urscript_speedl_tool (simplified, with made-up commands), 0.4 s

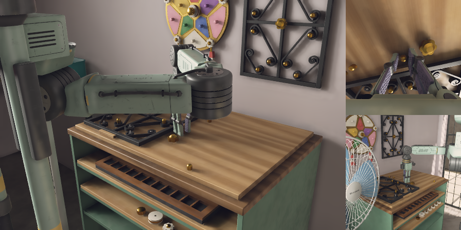R 26 441 1027, 0 100 0, -84 0 -54, 24. Base. Camera 477, -1 36 93, 100 2 0

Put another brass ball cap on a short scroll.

speedl(in_tool([0.001, -0.001, 0.002, 0.00, 0.00, 0.00]), a=5)
rq_move(237)
set_base([0.000, 0.000, 0.000])
